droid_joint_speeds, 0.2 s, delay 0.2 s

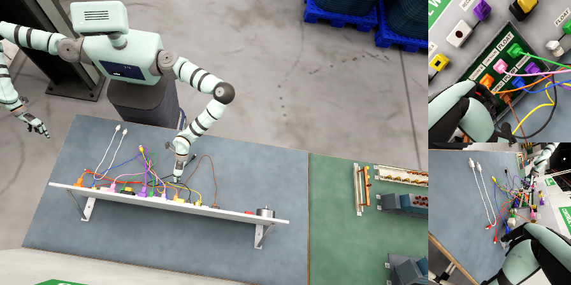R joints 62 110 -77 119 148 -28 -95, 435 -370 171, 50 -9 -86, 17 98 0, 60, tips 13 -10 103, 13 88 104, 5 37 63. L joints 98 86 -118 117 34 -44 111, 526 336 127, 20 1 -98, -98 -4 -20, 19, tips 14 -17 90, 14 -61 91, 5 -36 62. Torso joints 234. Base. Camera 760 481 1290, -36 0 -93, -15 99 6

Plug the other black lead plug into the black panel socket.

[0.01, 0.01, 0.01, 0.00, 0.00, -0.01, 0.01, 0.26, 0.000, 0.000, 0.000, 0.000, 0.000, 0.000, 0.000, 0.000, 0.000, -0.26, -0.35, 0.17, -0.02, 1.38, -1.57, 0.98, 0.76, 0.000, 0.000, 0.000, 0.000, 0.000, 0.000, 0.000, 0.000, 0.000, -0.004, 0.000, 0.000, 0.00]
